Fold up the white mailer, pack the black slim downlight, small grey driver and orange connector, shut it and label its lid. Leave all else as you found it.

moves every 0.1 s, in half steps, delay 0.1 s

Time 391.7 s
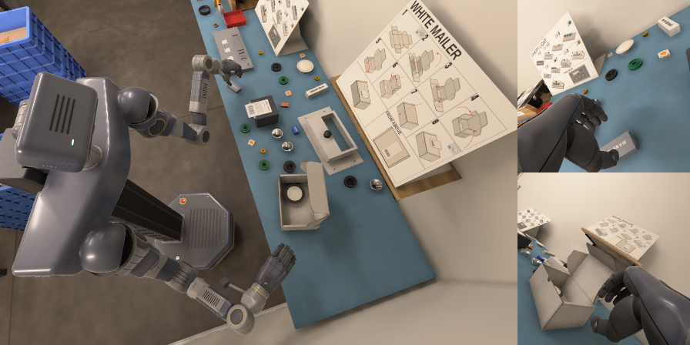C568 R513718264542570557542429557031t515524624i521570625m504570625r487571621l472573609e423738244 L463737473510599509432514428049t515485624i521421625m504421625r487420622l473418609e424735391

L498498498
hold
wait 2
L498498498
L499498496
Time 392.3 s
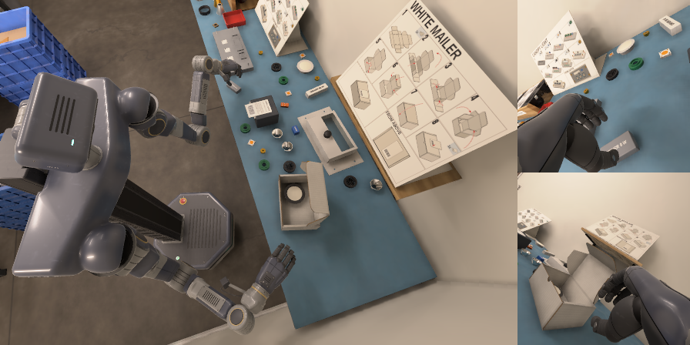C568 R513718264542570557542429557031t515524624i521570625m504570625r487571621l472573609e423738244 L463737473509599510433514427049t515485624i521421625m504421625r487420622l473418609e424735390

hold
hold
hold
L496520501495498505500
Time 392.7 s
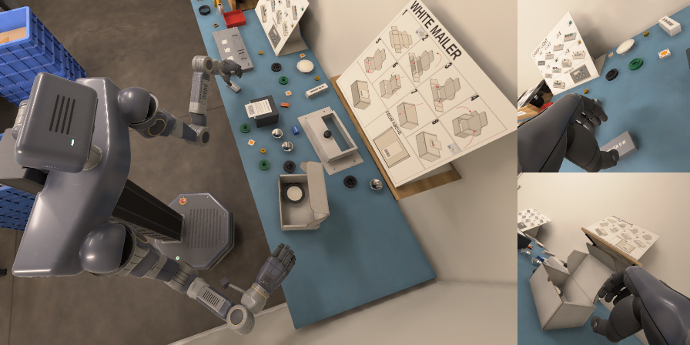C568 R513718264542570557542429557031t515524624i521570625m504570625r487571621l472573609e423738244 L463737472510599510433514427049t515485624i521421625m504421625r487420622l473418609e424735390

L493542505489496511500
L491550507486496512500
L491550507489496511500
L494542503493498507500
